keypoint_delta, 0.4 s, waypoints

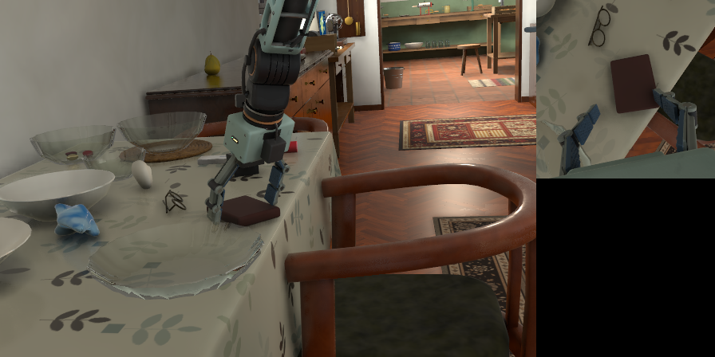R -71 327 1077, -26 90 36, 78 -2 62, 113. Camera 361, -2 25 97, 100 9 0

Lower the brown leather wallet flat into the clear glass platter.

R501497531501497500494502494
